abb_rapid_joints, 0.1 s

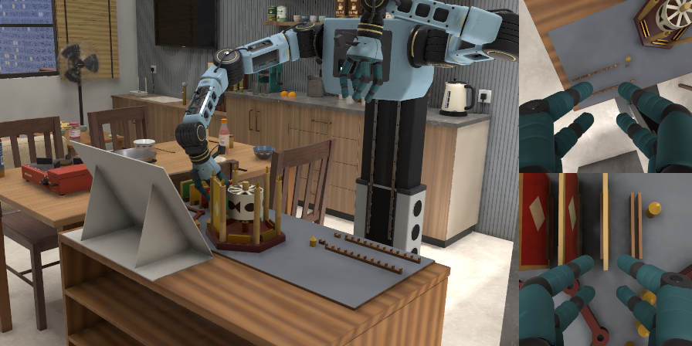R joints 74 34 -113 60 106 -79 -67, 441 -272 79, -44 0 -90, 0 100 0, 22, tips 18 -19 131, 19 19 131, -19 19 131, -19 -19 131. L joints 100 60 -79 124 99 -96 135, 409 186 423, 16 -6 -98, -35 -94 0, 24, tips 19 20 131, 19 -20 131, -19 -20 131, -19 20 131. Torso joints 879. Base. Camera 1582 962 590, -71 -66 -25, -68 73 2
T_ROB_R: MoveAbsJ [73.6,33.6,-112.9,59.8,106.2,-78.9,-66.9], vmax, fine, tool0;
T_ROB_R: g_MoveTo 22.1;
T_ROB_R: Set_thumb [18.4,-19.1,131.2];
T_ROB_R: Set_index [18.6,19.2,131.2];
T_ROB_R: Set_middle [-18.6,19.3,130.8];
T_ROB_R: Set_ring [-18.6,-19.3,131.3];
T_ROB_L: MoveAbsJ [100.5,59.8,-78.9,124.3,98.6,-96.4,135.2], vmax, fine, tool0;
T_ROB_L: g_MoveTo 23.9;
T_ROB_L: Set_thumb [18.6,19.8,130.9];
T_ROB_L: Set_index [18.6,-20.2,131.3];
T_ROB_L: Set_middle [-18.6,-20.4,131.4];
T_ROB_L: Set_ring [-18.6,19.7,131.1];
Set_torso [879.5];
Set_base [0.0,0.0,0.0];

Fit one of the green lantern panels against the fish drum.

T_ROB_R: MoveAbsJ [71.7,32.2,-112.6,57.2,106.0,-78.0,-67.9], vmax, fine, tool0;
T_ROB_R: g_MoveTo 22.3;
T_ROB_R: Set_index [18.6,19.6,131.0];
T_ROB_R: Set_middle [-18.6,19.7,130.7];
T_ROB_R: Set_ring [-18.6,-19.7,131.2];
T_ROB_L: g_MoveTo 23.6;
T_ROB_L: Set_thumb [18.6,19.0,130.8];
T_ROB_L: Set_index [18.6,-20.3,131.3];
T_ROB_L: Set_ring [-18.6,19.2,131.0];
Set_base [-0.2,-0.1,0.0];
